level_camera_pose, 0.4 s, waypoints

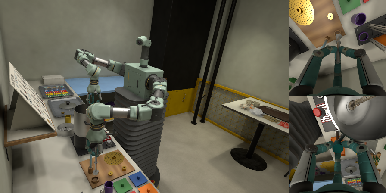R -310 545 1187, -1 100 0, -99 -1 14, 23, tips 0 -19 146, 17 9 147, -17 9 146. L -177 619 747, 0 100 0, 65 0 -76, 4, tips 0 11 145, 8 -5 146, -9 -5 146. Base. Camera 1573, 4 35 94, 99 -12 0
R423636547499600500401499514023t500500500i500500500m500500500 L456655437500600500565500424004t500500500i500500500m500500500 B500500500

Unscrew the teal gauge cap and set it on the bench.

R423636547499600500400499509008t500513494i479488488m520491489 L456655437500600500565500424000t499488493i487507492m515511490
